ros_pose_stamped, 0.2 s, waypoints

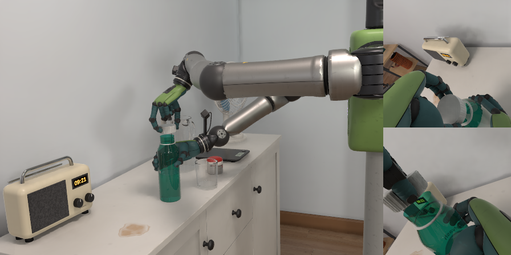R 666 40 127, 5 94 -34, 100 -5 -1, 60, tips 15 5 124, 21 78 126, 4 82 126, -12 84 121, -28 104 102. L 661 28 242, -1 -1 -100, -62 -79 1, 44, tips 15 -13 124, 23 -72 125, 6 -72 125, -10 -43 56, -22 -42 51. Camera 18 1201 499, 42 -89 -19, -91 -42 -5
right_pose: {position: {x: 0.6659, y: 0.0403, z: 0.1271}, orientation: {x: -0.596, y: -0.562, z: -0.415, w: 0.396}}
right_gripper: {position: 0.0604}
right_thumb: {thumb_x: 0.0150, thumb_y: 0.0046, thumb_z: 0.1244}
right_index: {index_x: 0.0207, index_y: 0.0781, index_z: 0.1260}
right_middle: {middle_x: 0.0043, middle_y: 0.0820, middle_z: 0.1257}
right_ring: {ring_x: -0.0123, ring_y: 0.0845, ring_z: 0.1210}
right_little: {little_x: -0.0283, little_y: 0.1042, little_z: 0.1023}
left_pose: {position: {x: 0.6613, y: 0.0277, z: 0.2419}, orientation: {x: 0.945, y: -0.328, z: -0.003, w: 0.005}}
left_gripper: {position: 0.0436}
left_thumb: {thumb_x: 0.0155, thumb_y: -0.0131, thumb_z: 0.1243}
left_index: {index_x: 0.0229, index_y: -0.0715, index_z: 0.1254}
left_middle: {middle_x: 0.0063, middle_y: -0.0718, middle_z: 0.1251}
left_ring: {ring_x: -0.0101, ring_y: -0.0431, ring_z: 0.0555}
left_little: {little_x: -0.0219, little_y: -0.0418, little_z: 0.0507}

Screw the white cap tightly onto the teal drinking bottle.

right_pose: {position: {x: 0.6657, y: 0.0402, z: 0.1268}, orientation: {x: -0.596, y: -0.562, z: -0.415, w: 0.396}}
right_gripper: {position: 0.0412}
right_thumb: {thumb_x: 0.0160, thumb_y: 0.0316, thumb_z: 0.1214}
right_index: {index_x: 0.0207, index_y: 0.0661, index_z: 0.1230}
right_middle: {middle_x: 0.0043, middle_y: 0.0740, middle_z: 0.1237}
right_ring: {ring_x: -0.0123, ring_y: 0.0815, ring_z: 0.1210}
right_little: {little_x: -0.0283, little_y: 0.1032, little_z: 0.1033}
left_pose: {position: {x: 0.6649, y: 0.0313, z: 0.2349}, orientation: {x: 0.944, y: -0.331, z: -0.003, w: 0.004}}
left_gripper: {position: 0.0289}
left_thumb: {thumb_x: 0.0175, thumb_y: -0.0473, thumb_z: 0.1154}
left_index: {index_x: 0.0209, index_y: -0.0534, index_z: 0.1205}
left_middle: {middle_x: 0.0060, middle_y: -0.0558, middle_z: 0.1191}
left_ring: {ring_x: -0.0103, ring_y: -0.0434, ring_z: 0.0553}
left_little: {little_x: -0.0212, little_y: -0.0409, little_z: 0.0515}
